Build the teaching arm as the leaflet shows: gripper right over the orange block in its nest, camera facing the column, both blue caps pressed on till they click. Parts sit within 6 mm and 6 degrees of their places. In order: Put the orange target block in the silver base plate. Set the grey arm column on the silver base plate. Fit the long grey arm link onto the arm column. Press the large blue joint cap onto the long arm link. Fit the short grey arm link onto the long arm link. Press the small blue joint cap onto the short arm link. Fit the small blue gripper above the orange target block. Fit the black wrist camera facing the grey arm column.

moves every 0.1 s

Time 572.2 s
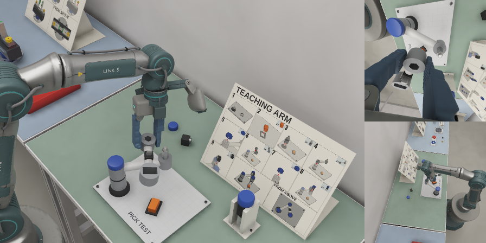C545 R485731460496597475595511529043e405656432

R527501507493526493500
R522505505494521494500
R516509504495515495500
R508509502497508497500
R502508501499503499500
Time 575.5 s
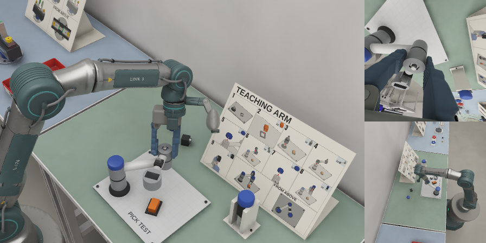C545 R495748464496595468600502493043e417663439

R498504499
R498502499
hold
R499500500
hold
R498500500500500499513
hold
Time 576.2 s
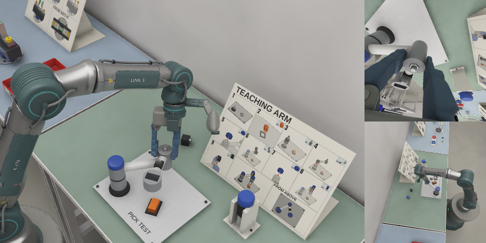C545 R495749464496595468600501493043e417663440

hold
hold
hold
hold
R500493500
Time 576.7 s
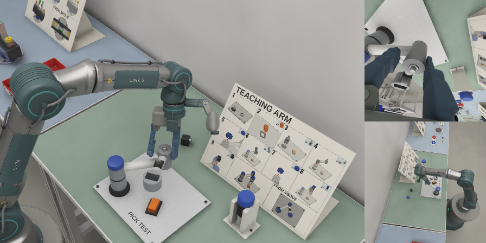C545 R495749464497595468600501493056e417663439

R502485500
R502473500
R500464502501498500500
R498464513503489501500
R497473525505480502500
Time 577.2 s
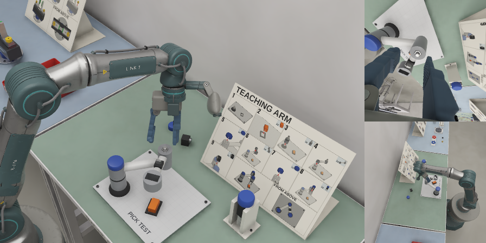C545 R496734467499596471600502504056e415662439

R497493534506474503500
R497512537506471502500
R497522538506470501500
R496522539506469500500
R496522539505469500500
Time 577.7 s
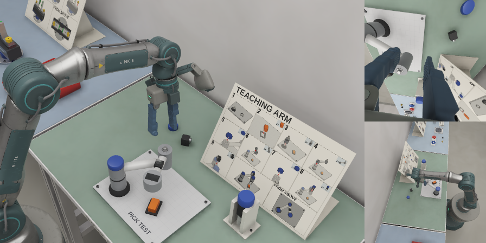C545 R495742488510598483582502557056e413662443

R496522539504469499500
R496523538504469498500
R496522538504469497500
R497522538503469496500
R497522539502469496500
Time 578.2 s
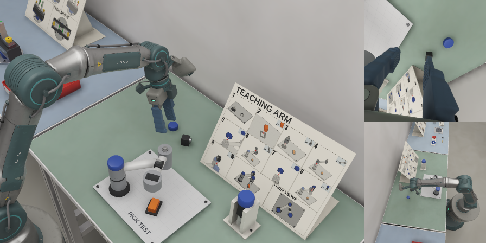C545 R493754510521598496536496593056e412664450

R497522539501469495500
R497522538500470494500
R497522536500471493500
R498522534500473493500
R500522528499478494500
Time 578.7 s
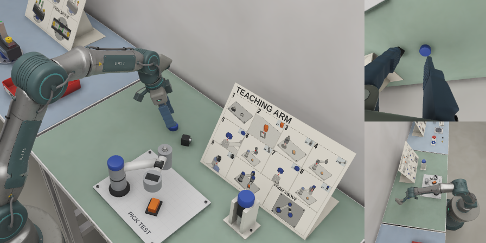C545 R492767530531595508482498598056e413669458

R502521521499484496500
R503516511500492498500
R502510503501497499500
R501504500
hold
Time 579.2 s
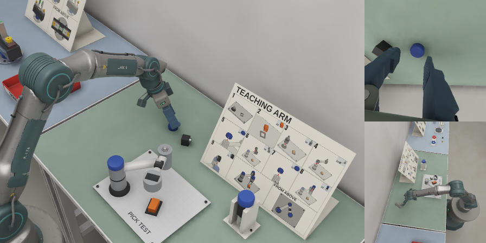C545 R494773534533594511471499596056e416672463

hold
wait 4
R501504499
R503509499500500499500
R506513499
R506514498499500498500
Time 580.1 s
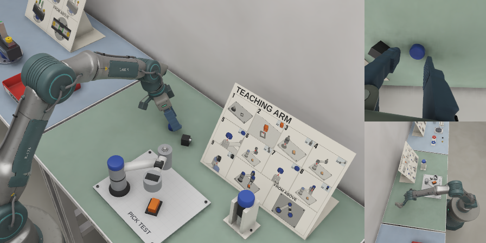C545 R495777534534594511471499596056e417674464

R505511497
R503505497
R501501498
hold
R499499499500500500460
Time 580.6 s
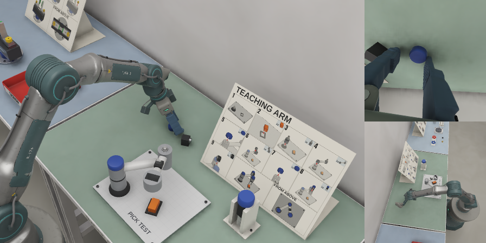C545 R497781534535593510471501596056e418675465

R500499499501500500460
R500499499501500500460
hold
R499498499500500500461
hold
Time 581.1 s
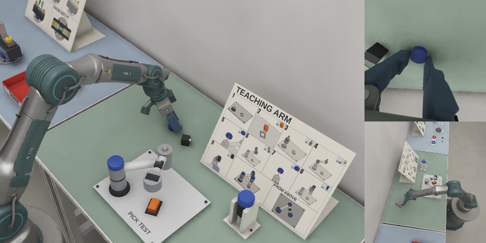C545 R497781534535593511471500596036e418675465

hold
hold
R500492499
R500482499
R499469496
R499460492
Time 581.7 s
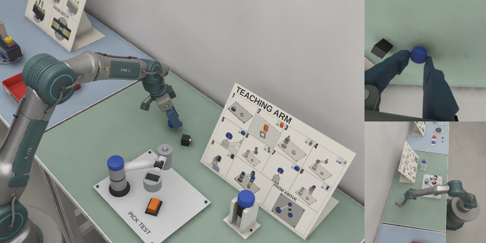C545 R497774533535593511471500596036e417672462

R498455485
R498454477499499501500
R497458469499498501500
R497465462500498501500
R497472456500498501500
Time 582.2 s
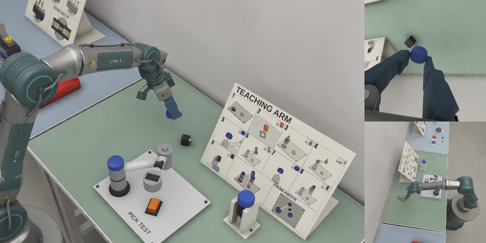C545 R496752520534593512469500595036e409662449

R496476453499498501500
R496479452499498501500
R496479452499498501500
R496479451500498501500
R495480452500498500500
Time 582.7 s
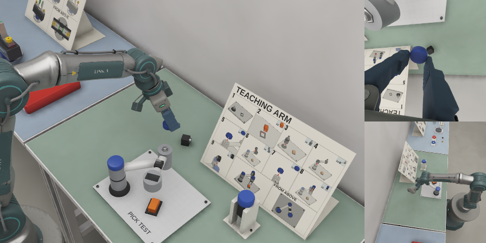C545 R494740493532594513464499593036e398655432

R495483454499498500500
R496486457
R497492464499499501500
R497497472499499501500
R498503484
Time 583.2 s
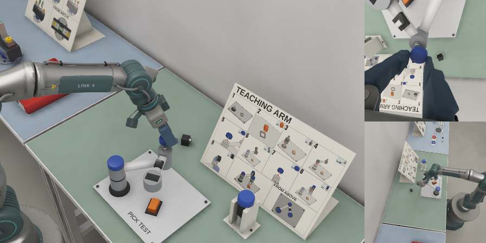C545 R492734472531594514461499592036e389652423

R499505494
R499504499
hold
hold
hold
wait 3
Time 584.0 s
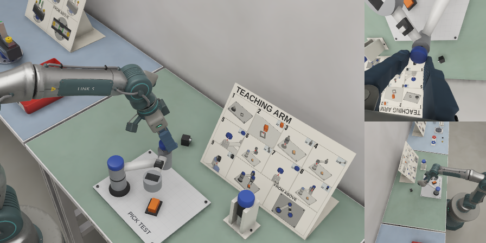C545 R492736471531594513462500592036e389652422

R498500499500499500500
R498502499
R498504500501499499500
R499505500
R499504499
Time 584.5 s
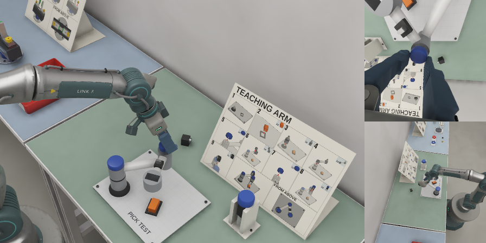C545 R491739471532594514460499592036e388652422

R499504499
R499504500
R499505500
R498505500
R498507500
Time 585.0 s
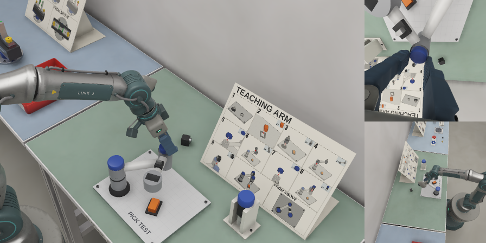C545 R492740471532594514460500592036e389652422

R497508500
R497510499
R497512499
R498498500500500500500
R497498500500500501500
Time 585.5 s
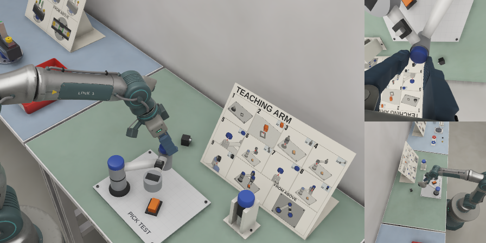C545 R492740471532594514460500592036e389652423

R498500499
hold
hold
hold
R499499500
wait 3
R499499499500500500513
hold
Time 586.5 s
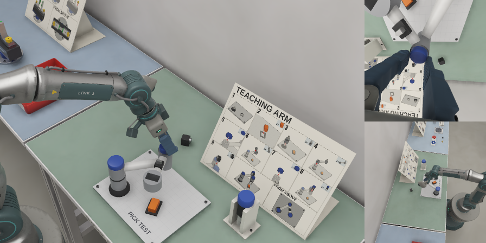C545 R492740471532594514460500592038e389652422

R499499500
hold
hold
hold
R498494501
R497489501500500501500
